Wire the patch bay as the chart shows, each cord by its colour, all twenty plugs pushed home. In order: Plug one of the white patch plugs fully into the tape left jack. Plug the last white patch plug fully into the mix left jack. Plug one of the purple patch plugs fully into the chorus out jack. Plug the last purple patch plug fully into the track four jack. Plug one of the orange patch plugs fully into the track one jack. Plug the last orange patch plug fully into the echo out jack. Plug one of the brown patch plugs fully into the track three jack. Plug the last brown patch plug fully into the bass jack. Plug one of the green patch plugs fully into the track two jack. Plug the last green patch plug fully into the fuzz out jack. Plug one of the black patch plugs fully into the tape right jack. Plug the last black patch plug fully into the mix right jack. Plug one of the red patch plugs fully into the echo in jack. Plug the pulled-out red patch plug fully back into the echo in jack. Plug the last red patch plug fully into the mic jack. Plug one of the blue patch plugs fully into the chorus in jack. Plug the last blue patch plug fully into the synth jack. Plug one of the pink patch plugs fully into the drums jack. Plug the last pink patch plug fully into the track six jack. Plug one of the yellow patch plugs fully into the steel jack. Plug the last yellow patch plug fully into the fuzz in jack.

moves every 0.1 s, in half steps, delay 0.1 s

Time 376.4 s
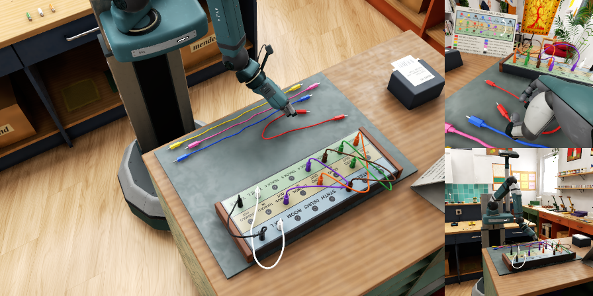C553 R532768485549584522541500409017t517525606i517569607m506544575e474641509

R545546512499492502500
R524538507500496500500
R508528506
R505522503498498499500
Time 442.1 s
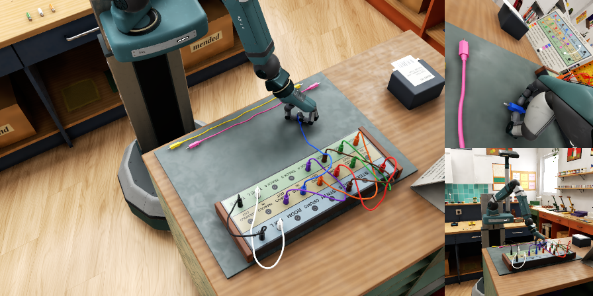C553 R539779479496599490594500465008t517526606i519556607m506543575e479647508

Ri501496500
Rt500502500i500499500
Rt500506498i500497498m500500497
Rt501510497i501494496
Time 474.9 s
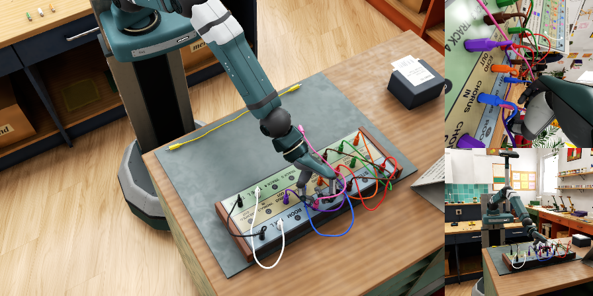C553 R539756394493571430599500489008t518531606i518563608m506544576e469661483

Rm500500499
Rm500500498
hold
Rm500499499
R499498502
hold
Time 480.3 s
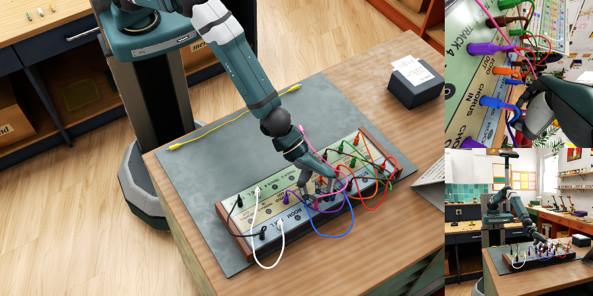C553 R540756395493571430599499489000t516536607i519552609m507544564e469661483

R498516499t505524484
R498518499i505478482m500500499
R498522499502500501500
R497524498
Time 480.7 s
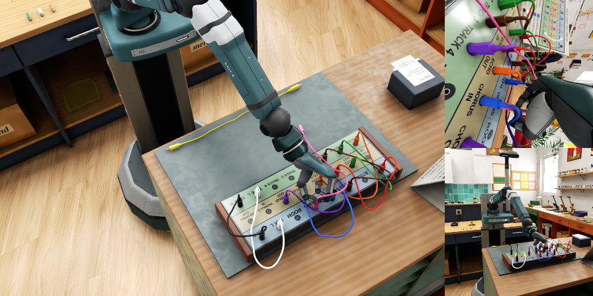C553 R540757395493571430599499489000t515536607i519553609m507545563e469662483

R497526498
R497528498
R497528500
R499530502
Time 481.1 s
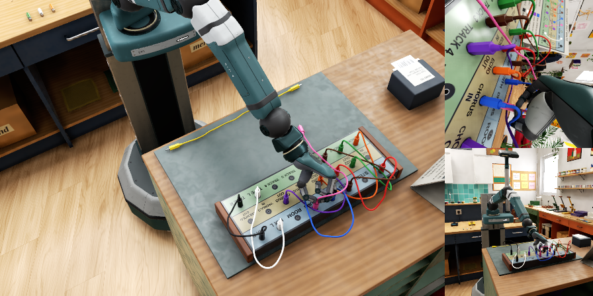C553 R540757395494571430599498489000t515536606i519553609m507545563e470662483

R499532502
R496530502
R493530500
R493524495
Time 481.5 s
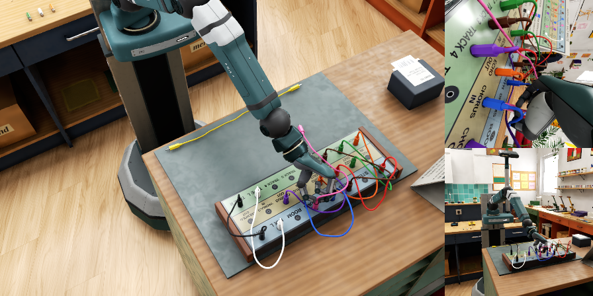C553 R540758395493571430599499489000t515536607i519553609m507545563e470662483

R493522493
R499522492
R500520493
R501510498
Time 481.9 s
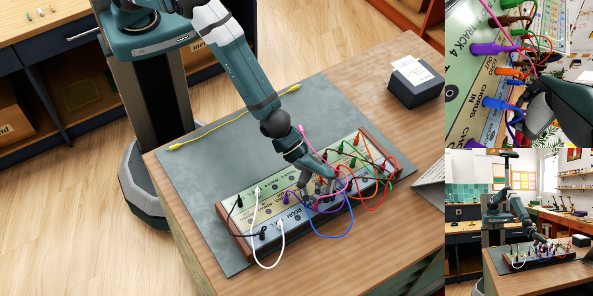C553 R540758395493571430599499489000t515536607i519553609m507545563e470662483

R500498500
R500496500
Rt506525483i506478481
hold
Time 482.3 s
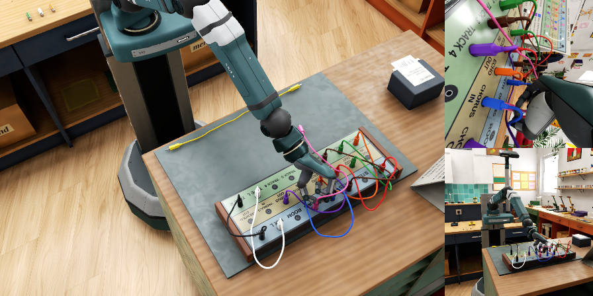C553 R540757395493572431599500489000t516537607i519553609m507545563e469661483

hold
hold
hold
Rt504522484i505480483
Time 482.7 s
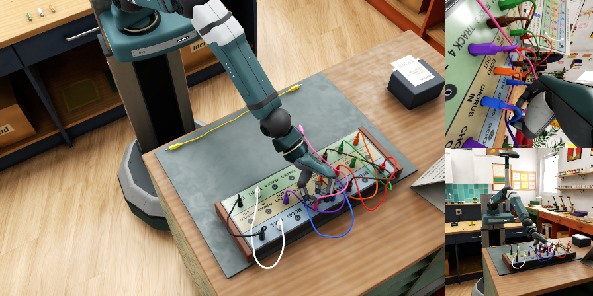C553 R540757395493572431599500489000t517537607i519553609m507545563e469661483

R500500500t502510493i502493492m500499505
Rt500494498i499510498m500497507
Rt500488501i498517499m500499506
Rt500487501i498518500
Rt500490502i498514500m499501505
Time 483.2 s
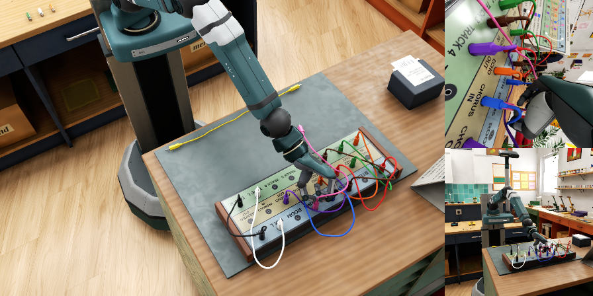C553 R540757395493572431599500489012t517528607i517567607m507543570e469661483

Rt500496500i499508500
hold
Rt500503499i500498500m500500501
Rt500508497i501492498m500500498
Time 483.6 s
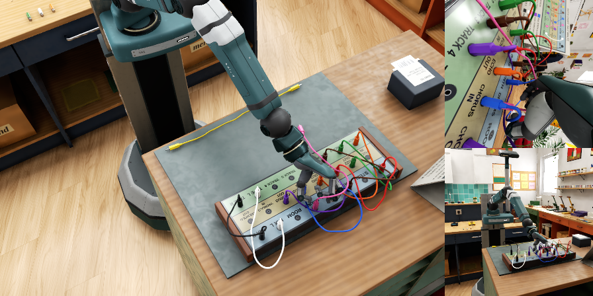C553 R540757395493572431599500489020t517524607i516574607m506543574e469661483

R499498502t501513495i502486496m501500497
R500496503t501514495i502486495
R501488508500498500500t501508498i501492498m500500497
R500476517t501502501i500499501m500500497
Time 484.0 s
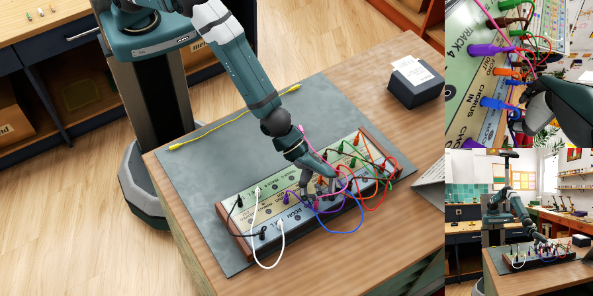C553 R540756395493572431599499490000t518538602i519560603m507543571e469660484

R500456524500498500500t500498502i499502503m500500497
R502436528500496500500t499486504i498510504m500500502
R492440536t498486503
R469462547t499489502m500500506
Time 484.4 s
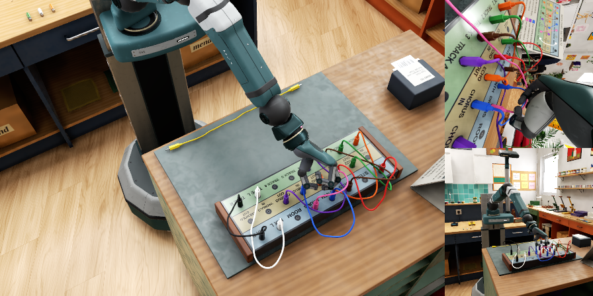C553 R540746401495571430600499492007t518532605i518565607m506543570e467650489

R446476562
R427478578i500501500
R414476594503500500500
R408474602
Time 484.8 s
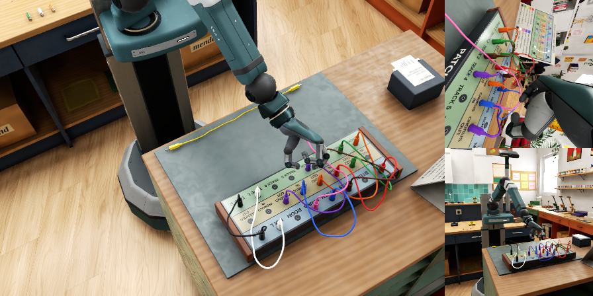C553 R528740415495572430600499492016t517525607i517569607m507543574e459635498

R409474607504502501500
R415474614508502499500
R455480615520502497500
R518490610533504494500
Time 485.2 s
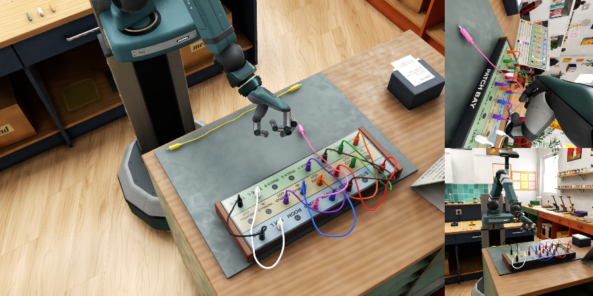C553 R511734442496576435600497491016t517525606i517569607m507543574e447622512

R572504595545508492500
R607516581548512495500
R616538568545512495500
R608568559538514498500
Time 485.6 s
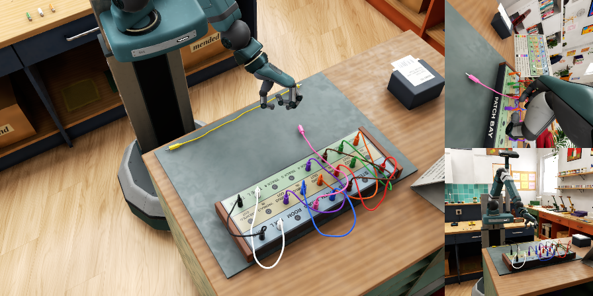C553 R526737459497591459599496484016t517525606i517569607m507543574e454623516

R579592544530512499500
R542602524517508500500
R515592510
R505572506501502498500
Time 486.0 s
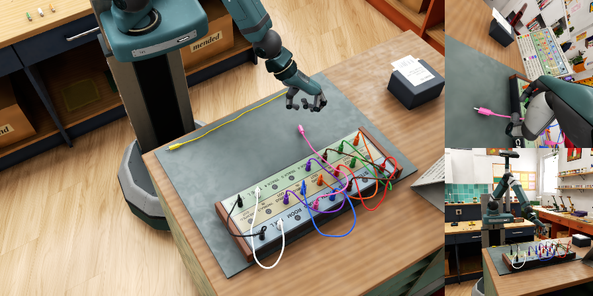C553 R539756466494597475597500477016t517525606i517569607m507543574e469635510

R502546504501502498500
R502520501
hold
hold
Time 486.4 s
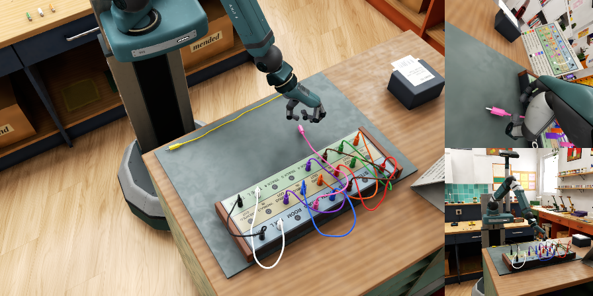C553 R539764466494597476597500476016t517525606i517569607m507543574e472639508

hold
R498524503
R495548507
R496554502
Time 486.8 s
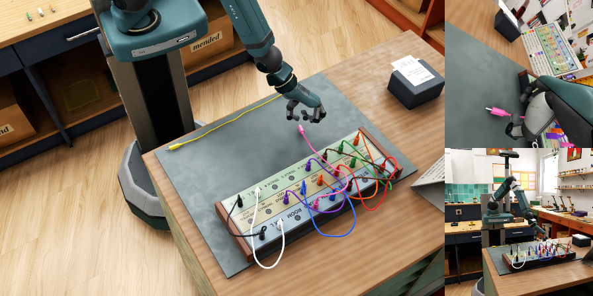C553 R539769467494597476597500476016t517525606i517569607m507543574e474642507

R498546496
R496534495500502500500
R497524498
R500514500
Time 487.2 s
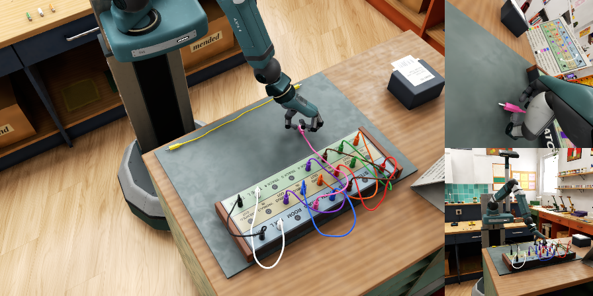C553 R538776466494597476597500475016t517525606i517569607m507543574e477647505

R500508500
R500504500
hold
hold
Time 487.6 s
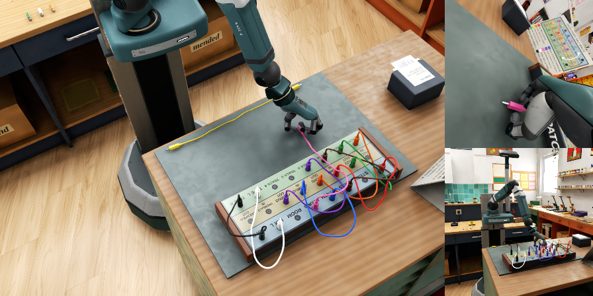C553 R538778466494597476597500475016t517525606i517569607m507543574e478648504

Rt500505500i500495500
R500500500
Ri501495500
Ri501495500
Rt500501500i500495500
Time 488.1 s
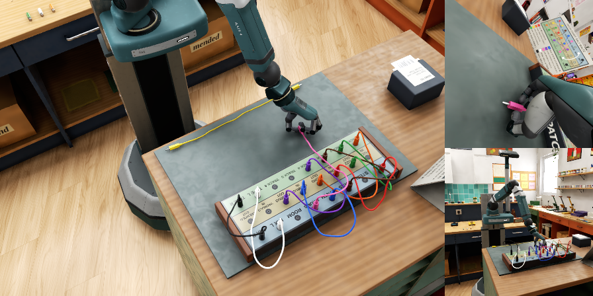C553 R538778466494597476597500475009t517529607i518564608m507543574e478648504

Rt500502500i500495500
Rt500503500i500495500
Rt501504500i501495500
Rt500500499i500499499
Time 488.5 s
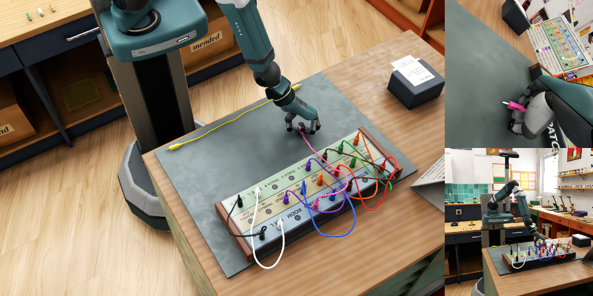C553 R538778466494597476597500475004t517532607i518558608m507543574e478648504

Rt501504497i501496497m500500498
Rt501508495i501492495m500500497
Rt501510495m500500497
Rt501510496i502491496m500500497
